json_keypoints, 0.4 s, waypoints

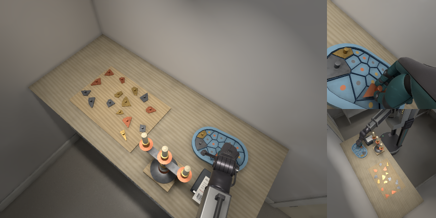R 669 268 63, 0 0 -100, 98 19 0, 7, tips 14 36 122, 24 58 122, 7 57 123, -8 30 73, -17 31 65. Base. Camera 287 259 971, 32 37 -87, 75 -66 1
{"arm": {"points": [668.9, 267.2, 183.1, 655.9, 265.2, 63.0, 682.0, 270.2, 63.1], "thumb": [14.3, 36.0, 122.5], "index": [23.7, 58.3, 122.0], "middle": [6.8, 56.8, 123.0], "ring": [-8.3, 30.1, 72.5], "little": [-17.2, 31.2, 64.6]}, "base": [0.0, 0.0, 0.000]}

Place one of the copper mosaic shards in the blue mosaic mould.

{"arm": {"points": [669.9, 266.4, 175.7, 660.2, 265.3, 55.7, 680.0, 268.2, 55.8], "thumb": [14.0, 39.2, 121.6], "index": [23.6, 57.8, 122.3], "middle": [6.5, 54.0, 121.8], "ring": [-8.6, 29.9, 71.5], "little": [-16.4, 31.4, 65.1]}, "base": [0.0, -0.1, 0.000]}
